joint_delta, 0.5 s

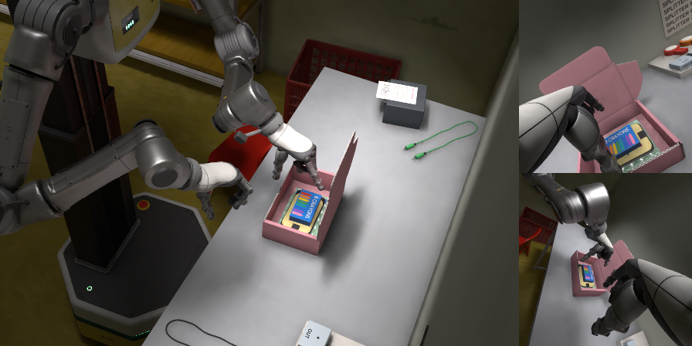R joints -4 49 -8 140 54 -67 -12, 462 -283 1066, 20 3 -98, 61 78 14, 52, tips 12 9 136, 22 96 138, 5 59 119, -12 62 121. L joints 29 7 -61 98 -15 -81 73, 571 -89 979, 19 -11 -98, -98 2 -19, 72, tips 9 10 133, 17 -108 135, 6 -47 81, -11 -44 71. Torso joints 912. Base. Camera 810 -1095 2152, -21 63 -74, 93 35 3

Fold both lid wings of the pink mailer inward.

R500500500500500500500521t498481497i495517496m501488461r501481450 L500500500500500500500499t500500500i500496499m500500500r500500501 B500500500
